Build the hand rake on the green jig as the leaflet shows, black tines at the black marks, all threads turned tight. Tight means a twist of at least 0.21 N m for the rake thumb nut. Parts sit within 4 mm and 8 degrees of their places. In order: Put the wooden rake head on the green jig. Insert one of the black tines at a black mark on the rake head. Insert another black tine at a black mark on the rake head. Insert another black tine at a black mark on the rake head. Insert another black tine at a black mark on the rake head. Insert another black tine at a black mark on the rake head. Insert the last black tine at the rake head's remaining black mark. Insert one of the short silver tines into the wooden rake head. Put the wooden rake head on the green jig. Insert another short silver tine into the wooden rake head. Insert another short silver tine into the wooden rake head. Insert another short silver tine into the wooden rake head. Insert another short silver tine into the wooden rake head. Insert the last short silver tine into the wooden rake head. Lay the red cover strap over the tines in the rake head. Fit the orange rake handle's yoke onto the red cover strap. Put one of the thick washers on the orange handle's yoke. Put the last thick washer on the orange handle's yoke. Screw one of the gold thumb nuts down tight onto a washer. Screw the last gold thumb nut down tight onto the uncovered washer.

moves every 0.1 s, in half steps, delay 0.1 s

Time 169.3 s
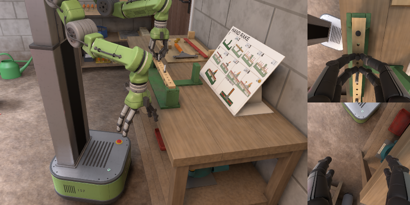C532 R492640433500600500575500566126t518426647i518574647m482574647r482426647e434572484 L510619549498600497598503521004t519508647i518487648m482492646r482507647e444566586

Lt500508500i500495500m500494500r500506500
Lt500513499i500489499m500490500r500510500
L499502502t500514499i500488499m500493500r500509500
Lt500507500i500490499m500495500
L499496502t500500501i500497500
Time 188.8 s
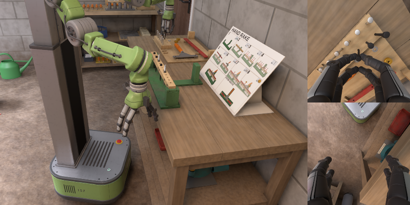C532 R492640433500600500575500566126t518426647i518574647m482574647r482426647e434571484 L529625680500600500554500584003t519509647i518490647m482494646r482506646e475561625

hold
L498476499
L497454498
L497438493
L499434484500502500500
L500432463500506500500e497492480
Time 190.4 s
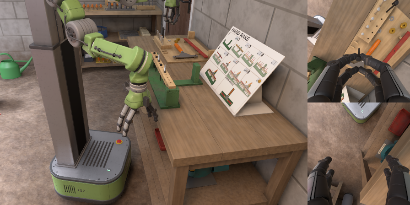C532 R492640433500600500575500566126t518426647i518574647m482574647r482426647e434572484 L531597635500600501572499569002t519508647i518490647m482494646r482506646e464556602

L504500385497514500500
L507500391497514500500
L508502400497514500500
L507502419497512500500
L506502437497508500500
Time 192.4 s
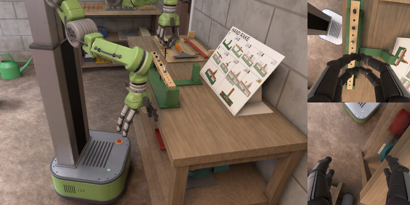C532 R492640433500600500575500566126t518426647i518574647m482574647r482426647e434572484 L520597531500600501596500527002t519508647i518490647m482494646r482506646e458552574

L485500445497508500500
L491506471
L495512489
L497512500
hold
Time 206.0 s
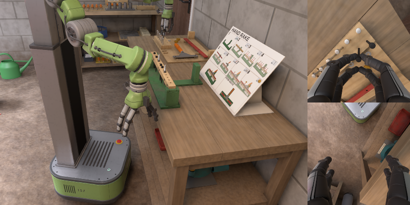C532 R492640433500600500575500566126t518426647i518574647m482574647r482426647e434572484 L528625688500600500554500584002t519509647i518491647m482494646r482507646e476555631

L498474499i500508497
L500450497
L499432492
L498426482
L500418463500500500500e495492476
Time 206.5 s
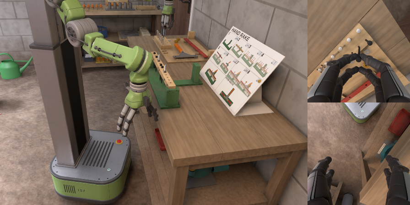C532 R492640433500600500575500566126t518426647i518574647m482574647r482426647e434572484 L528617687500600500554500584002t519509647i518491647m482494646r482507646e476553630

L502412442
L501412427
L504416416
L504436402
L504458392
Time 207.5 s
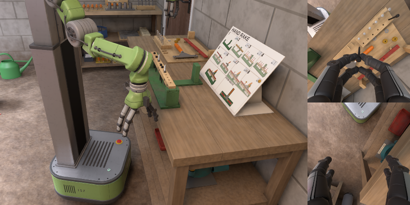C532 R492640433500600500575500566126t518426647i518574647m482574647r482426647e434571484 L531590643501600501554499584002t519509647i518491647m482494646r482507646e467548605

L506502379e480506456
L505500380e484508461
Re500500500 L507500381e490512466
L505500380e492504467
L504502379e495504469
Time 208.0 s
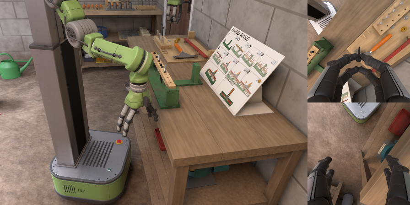C532 R492640433500600500575500566126t518426647i518574647m482574647r482426647e434572484 L533590613501600501554499584002t519509647i518491647m482494646r482507646e461550595

L501502380e497504470
L498502380e500502473
L494500379e500496473
Re501496498 L491500380e504502471
L487500382e507502470
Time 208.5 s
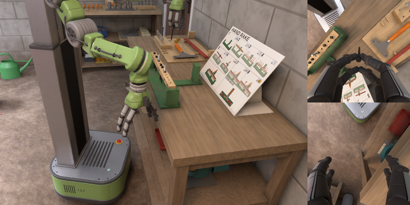C532 R492640433500600500575500566126t518426647i518574647m482574647r482426647e434572484 L534590582500600501554499584002t519509647i518491647m482494646r482507646e460550587

L487500382e508498469
L487500382e512492467
L486500383e514492463
L486500383
L486498383
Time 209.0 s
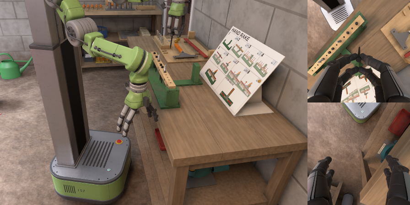C532 R492640433500600500575500566126t518426647i518574647m482574647r482426647e434571484 L531590551500600501554499584002t519509647i518491647m482494646r482507646e462549579

L486498383
L486498383
L486498383
L486498383
L487500389
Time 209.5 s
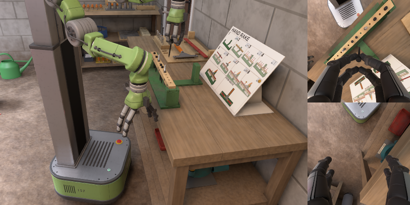C532 R492640433500600500575500566126t518426647i518574647m482574647r482426647e434571484 L527590520500600501554499584002t519509647i518491647m482494646r482507646e468545565

L487500395
L489508416
L492516443
L497530470
L497536490
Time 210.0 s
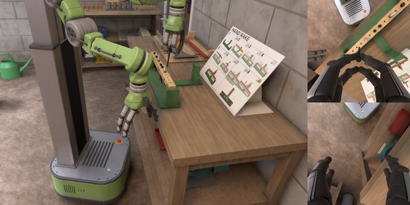C532 R492640433500600500575500566126t518426647i518574647m482574647r482426647e434571484 L525592496500600501554499584002t519509647i518491647m482494646r482507646e473542551

L499532502
L498524503
L499512502
L499506502
L499500502
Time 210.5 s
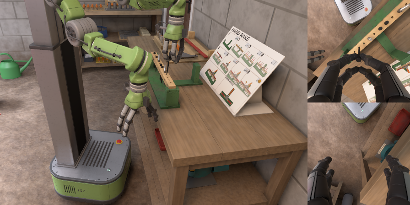C532 R492640433500600500575500566126t518426647i518574647m482574647r482426647e434571484 L525600494500600500554500584002t519509647i518491647m482494646r482507646e473545551

hold
hold
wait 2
L498498506
hold
hold
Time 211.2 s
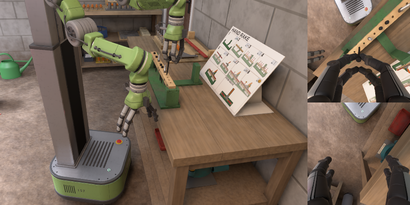C532 R492640433500600500575500566126t518426647i518574647m482574647r482426647e434571484 L525600494500600500554500584002t519509647i518491647m482494646r482507646e473545551

hold
L499506502495500496500
L499514502489500492500
L499520504
L498524503
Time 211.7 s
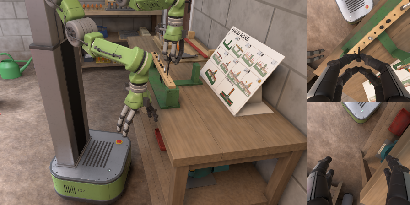C532 R492640433500600500575500566126t518426647i518574647m482574647r482426647e434571484 L525601494503600497554501584002t519509647i518491647m482494646r482507646e471548553

L498534503
L499546502502500501500
L499554502
L499554502500500503500t500495498i500506497m500505498r500496498
L498544503500500503500t500498499i500502499m500502499r500499499
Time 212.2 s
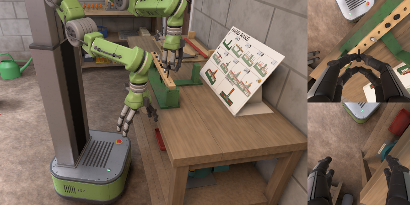C532 R492640433500600500575500566126t518426647i518574647m482574647r482426647e434571484 L525611494503600496554502584002t519509647i518491647m482494646r482507646e471552553

L498530503t500501500i500499500m500499500r500501500
L499516502500500500500t500502500i500499500m500498500r500501500
Lt500502500i500498500m500498500r500502500
L499502502t500503500i500498500m500497500r500502500
Lt500506500i500495500m500493500r500506500
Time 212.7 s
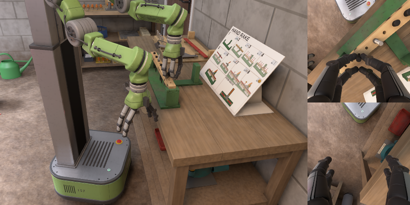C532 R492640433500600500575500566126t518426647i518574647m482574647r482426647e434571484 L525619494501600497554502584006t519510647i518489647m482493646r482508646e471554553

Lt500510500i500492500m500490500r500508500
Lt499511501i500491500r500508501
Lt499509501i500493500
L498496503i500495500m500497501
L499478504i500501500
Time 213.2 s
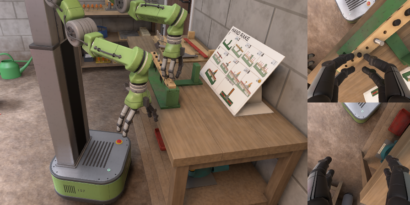C532 R492640433500600500575500566126t518426647i518574647m482574647r482426647e434571484 L525619494501600497554502584023t518519646i518480647m482483646r482517646e472554553

L498458506t500502500i500502500r500501500
L500446517500500500500t500497500r500501500
L501450533
L504466560t500496500
L506482584e486514547
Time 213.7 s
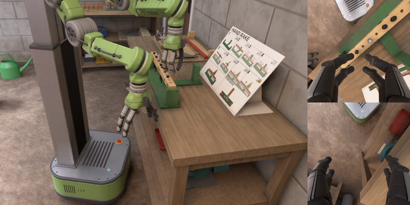C532 R492640433500600500575500566126t518426647i518574647m482574647r482426647e434571484 L525609497501600497554502584024t518521647i518481647m482481647r482518647e471552555

L508494605e482522556
L511498614e478522558
L512500617502500501500
L510500619
L509500617
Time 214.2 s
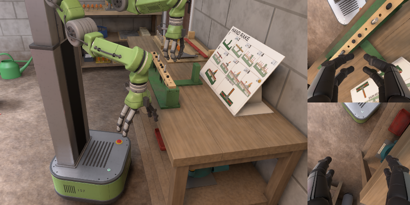C532 R492640433500600500575500566126t518426647i518574647m482574647r482426647e434571484 L528607523501600496554502584022t518519647i518481647m482481647r482519647e465556569

L509500617
L512500617503500500500
L512500617
L510500619
L509500617
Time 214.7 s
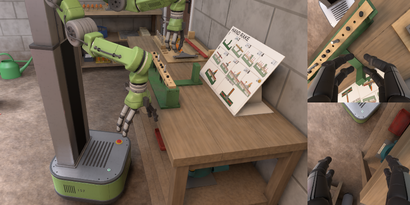C532 R492640433500600500575500566126t518426647i518574647m482574647r482426647e434571484 L531607553501600497554502584022t518519647i518481647m482481647r482519647e459559581

L510500616
L510500616504500501500
L504500617
L500498616
Re500498500 L496500608e504512522
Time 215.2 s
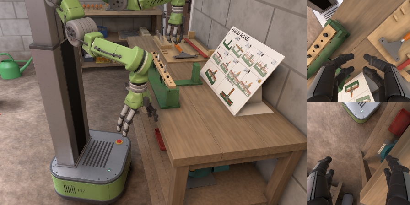C532 R492640433500600500575500566126t518426647i518574647m482574647r482426647e434571484 L534607583501600498554501584022t518519647i518481647m482481647r482519647e458560588

Re500506500 L494500594e505508511
L492500573
L491498560
L490498565
L489498576
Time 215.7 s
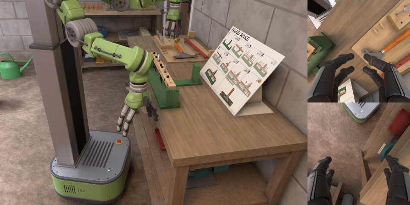C532 R492640433500600500575500566126t518426647i518574647m482574647r482426647e434572484 L532607606501600498554501584022t518519647i518481647m482481647r482519647e458561593

L488498595
L490500609502500501500
L490500616
L490498616
L490498616503500500500
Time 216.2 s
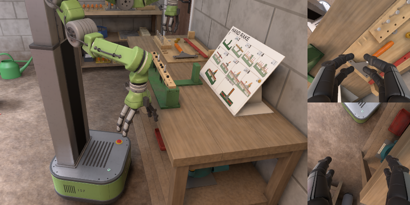C532 R492640433500600500575500566126t518426647i518574647m482574647r482426647e434572484 L530607631500600498554502584022t518519647i518481647m482481647r482519647e462561600

L491498615
L490498616
L490498616
L493498616
L493498616
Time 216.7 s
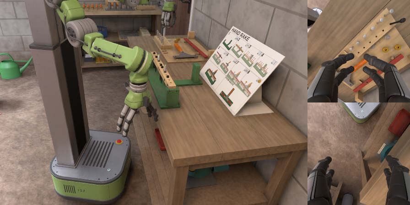C532 R492640433500600500575500566126t518426647i518574647m482574647r482426647e434572484 L528608661500600498554502584022t518519647i518481647m482481647r482519647e469559614

L491498615
L491498612
L492506596506500499500
L495520578
L495540551
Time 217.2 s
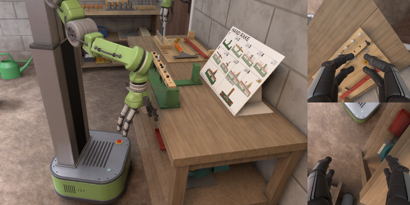C532 R492640433500600500575500566126t518426647i518574647m482574647r482426647e434572484 L526608690500600499554501584022t518519647i518481647m482481647r482519647e475552632

L499552529
L500558510
L500552500
L500538497
L500524497
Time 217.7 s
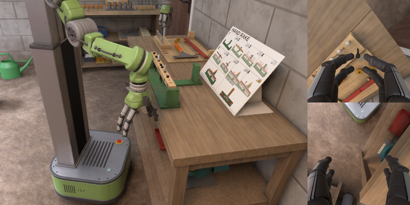C532 R492640433500600500575500566126t518426647i518574647m482574647r482426647e434572484 L525621698500600500555500584022t518519647i518481647m482481647r482519647e477552638

L500512497
hold
L500500497
hold
hold
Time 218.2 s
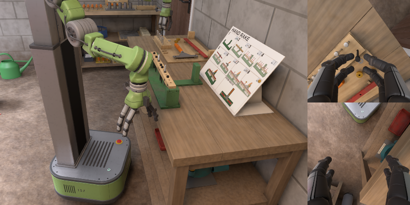C532 R492640433500600500575500566126t518426647i518574647m482574647r482426647e434572484 L525625698500600501555500584022t518519647i518481647m482481647r482519647e477553638

hold
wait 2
L496498495
hold
hold
L500496497
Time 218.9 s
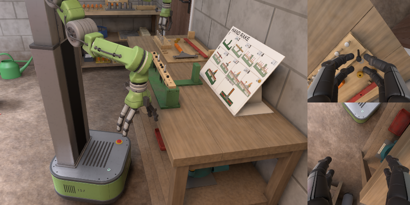C532 R492640433500600500575500566126t518426647i518574647m482574647r482426647e434572484 L525625697500600501554500584022t518519647i518481647m482481647r482519647e477554637

hold
Lt500499500i500501500m500501500r500499500
hold
L497498500498498499500t500498500m500502500r500498500
Lt500494500i500505500m500506500r500495500
L498498499500500500500r500495500
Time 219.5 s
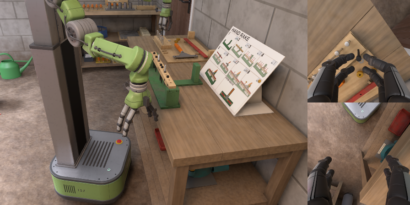C532 R492640433500600500575500566126t518426647i518574647m482574647r482426647e434572484 L525625697500600500554500584020t518517647i518482646m482483647r482517647e477554637

Lt500494500i500505500m500506500r500495500
Lt500494500i500505500m500506500r500495500
Lt500495500i500505500m500506500r500495500
Lt500494500i500505500m500506500r500495500
Lt500499500i500501500m500506500r500495500
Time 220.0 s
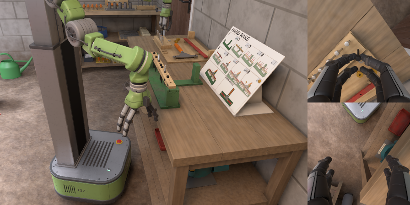C532 R492640433500600500575500566126t518426647i518574647m482574647r482426647e434572484 L526625697500600500554500584005t518509647i518488647m482491647r482510647e477553638

Lt500498499i500502499m500502499
Lt501495498i500508497m500505497r500495498
Lt501493497i500510496m500507496r500493496
Li500510496m500508496r500493496
hold
hold
